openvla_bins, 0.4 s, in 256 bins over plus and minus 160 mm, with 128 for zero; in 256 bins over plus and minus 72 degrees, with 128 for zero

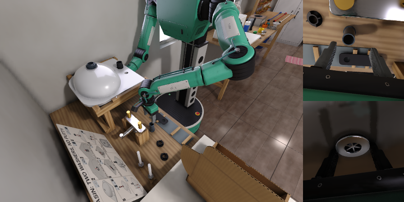R -347 -171 847, -34 -40 -85, -74 -45 50, 62. L -11 91 801, 5 71 71, -58 -55 59, 64. Base. Camera 751, -5 -71 -70

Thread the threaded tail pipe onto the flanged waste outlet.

128 128 128 128 128 128 115 136 142 136 128 119 119 148 128 128 128
